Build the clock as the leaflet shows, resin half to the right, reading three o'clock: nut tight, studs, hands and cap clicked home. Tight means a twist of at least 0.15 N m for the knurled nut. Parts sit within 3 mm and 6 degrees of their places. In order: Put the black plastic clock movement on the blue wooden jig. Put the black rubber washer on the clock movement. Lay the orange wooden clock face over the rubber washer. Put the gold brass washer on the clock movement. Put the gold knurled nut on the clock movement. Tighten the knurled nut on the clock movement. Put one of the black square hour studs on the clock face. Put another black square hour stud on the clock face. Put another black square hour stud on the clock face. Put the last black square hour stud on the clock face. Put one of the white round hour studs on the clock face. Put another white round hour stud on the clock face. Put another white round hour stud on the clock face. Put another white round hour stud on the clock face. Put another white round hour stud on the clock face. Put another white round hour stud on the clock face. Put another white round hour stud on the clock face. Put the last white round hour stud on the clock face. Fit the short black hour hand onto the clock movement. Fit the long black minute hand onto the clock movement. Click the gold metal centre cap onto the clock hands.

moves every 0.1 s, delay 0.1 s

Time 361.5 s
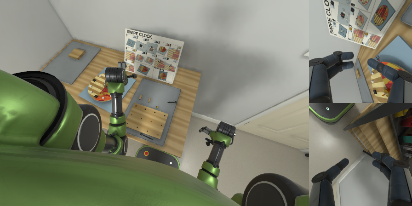C563 R588713296475591535448458574056t500463645i512536647m488536647e548654216 L451644386495538592502593462028t500523630i512478631m488479630e451655269

hold
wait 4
L498500499
hold
hold
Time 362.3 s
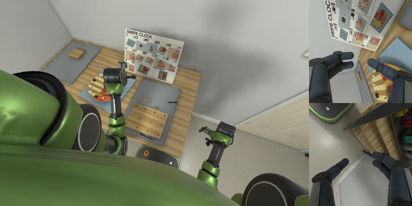C563 R588713296475591535448458574056t500463645i512536647m488536647e548654215 L451644386499537593500593463028t500523630i512478631m488479630e451655269

hold
L500500500
hold
hold
hold
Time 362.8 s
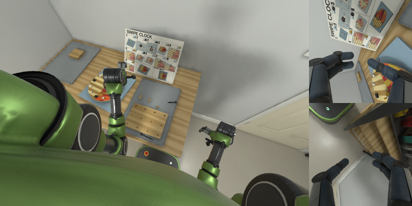C563 R588713296475591535448458574056t500463645i512536647m488536647e548654215 L451644386499537593500593463028t500523630i512478631m488479630e451655269

R500497499 L500497499
R500493499e500494500 L500493499e500494501
R500486499e500487500 L500485499e500487500
R500478499e500479500 L500477499e500478500
R500471499e500474500 L499470499e500473502
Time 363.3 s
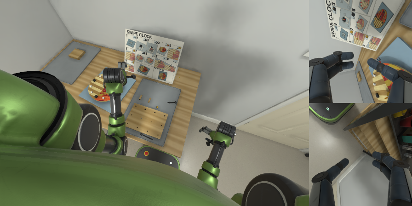C563 R588712296475591535448458574056t500463645i512536647m488536647e548654215 L451644386499537593500593463028t500523630i512478631m488479630e451655269

R500466499e500471500 L499466498e500471504
R500466499e500471501 L499466499e500471503
R500468500e500471501 L500468499e500471502
R500470500e500471501 L500470499e500471501
